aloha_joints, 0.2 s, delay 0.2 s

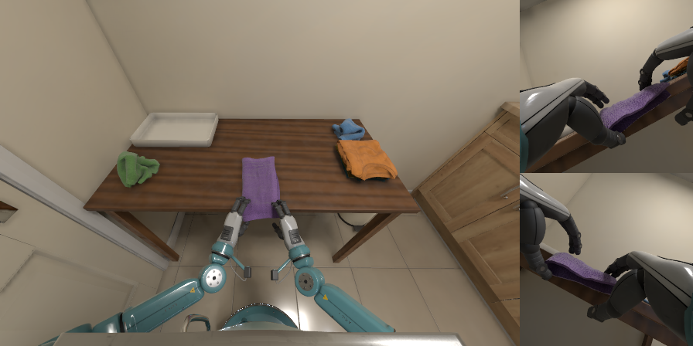R joints 1 19 -46 92 -113 -35 137, 446 -55 786, 77 35 -54, 57 0 82, 68, tips 15 5 124, 21 88 125, 4 89 125. L joints 10 25 -58 94 -97 -44 128, 450 46 801, 77 -36 -53, -57 0 -82, 67, tips 15 -6 125, 21 -88 125, 4 -88 125. Torso joints 300. Base. Head 0 49. Camera 149 0 1353, 66 0 -75, 0 -100 0
[0.175, 0.428, -1.019, 1.648, -1.697, -0.762, 2.240, 0.70, 0.015, -0.006, 0.125, 0.021, -0.088, 0.125, 0.004, -0.088, 0.125, 0.026, 0.333, -0.799, 1.602, -1.967, -0.614, 2.389, 0.71, 0.015, 0.005, 0.124, 0.021, 0.088, 0.125, 0.004, 0.089, 0.125, 0.300, 0.000, 0.000, 0.000, -0.001, 0.849]

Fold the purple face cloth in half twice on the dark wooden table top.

[0.190, 0.419, -1.025, 1.614, -1.710, -0.766, 2.268, 0.78, 0.015, -0.002, 0.125, 0.021, -0.092, 0.125, 0.004, -0.092, 0.125, 0.039, 0.336, -0.790, 1.611, -1.951, -0.589, 2.379, 0.78, 0.015, 0.001, 0.124, 0.021, 0.092, 0.125, 0.004, 0.091, 0.124, 0.300, 0.000, 0.000, 0.000, 0.001, 0.850]
